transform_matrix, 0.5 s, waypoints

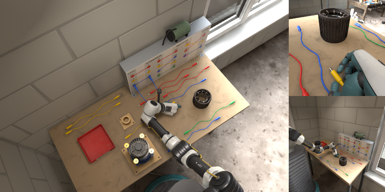R 483 -443 -3, 26 -48 -84, -88 -48 0, 11, tips 18 28 106, 17 66 108, 6 43 74, -10 41 66, -22 39 59. Base. Camera 175 21 1418, 31 -24 -92, -70 -71 -5
matrix: 0.401 -0.880 0.256 0.483 -0.737 -0.476 -0.480 -0.443 0.544 0.004 -0.839 -0.003; gripper: 0.011; thumb: 0.018 0.028 0.106; index: 0.017 0.066 0.108; middle: 0.006 0.043 0.074; ring: -0.010 0.041 0.066; little: -0.022 0.039 0.059
base: 0.000 0.000 0.000

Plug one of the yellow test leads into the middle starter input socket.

matrix: 0.402 -0.880 0.253 0.483 -0.738 -0.475 -0.479 -0.443 0.542 0.006 -0.840 -0.005; gripper: 0.003; thumb: 0.018 0.033 0.106; index: 0.018 0.057 0.108; ring: -0.010 0.040 0.067; little: -0.021 0.039 0.059
